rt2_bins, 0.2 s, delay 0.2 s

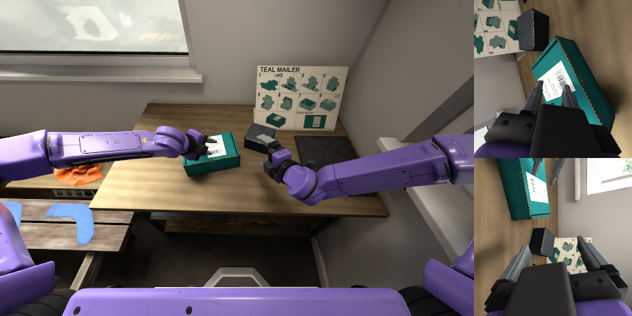R 505 -89 184, 84 39 -37, 34 15 93, 94. L 572 103 135, 56 -42 -71, -58 41 -71, 39. Base. Head 0 52. Camera 126 -1 635, 61 0 -79, 0 -100 0

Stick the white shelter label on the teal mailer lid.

0 128 128 128 128 128 128 0 120 156 142 128 128 128 1 128 128 128 128 128
